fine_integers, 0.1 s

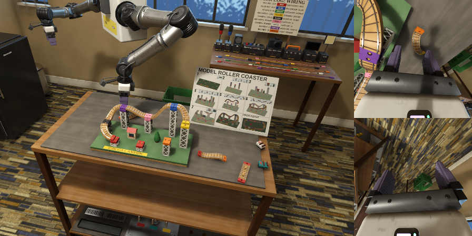R 385 -339 207, 0 0 -100, 0 -100 0, 94. L 225 481 144, 9 -5 -99, -40 -91 1, 51. Base. Camera 604 1459 782, -48 -66 -58, -83 55 6
38511,-33939,20749,31412,11,-2,9400,22538,48053,14438,30445,-6433,1529,5102,0,0,0

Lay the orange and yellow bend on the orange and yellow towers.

38525,-33947,20751,31412,10,1,9400,21695,47215,9174,30713,-5601,1364,5102,4,-5,-1
